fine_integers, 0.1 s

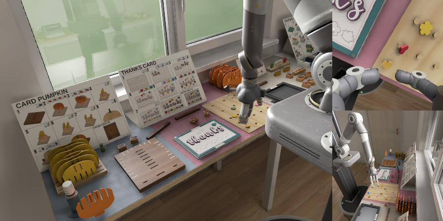R 425 -47 56, 2 -2 -100, 53 -85 2, 24, tips 0 -25 157, 30 121 160, 0 22 160, -30 125 157. Base. Camera -277 681 701, 78 -37 -51, -48 -87 -10
42519,-4726,5633,30006,8529,207,2429,0,-2514,15739,3034,12131,16002,0,2245,15983,-3034,12462,15672,0,0,0

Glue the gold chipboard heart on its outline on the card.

42398,-4859,5519,29984,8783,84,2430,0,-2575,15739,3034,12515,15624,0,2256,15974,-3034,12469,15664,24,2,-3
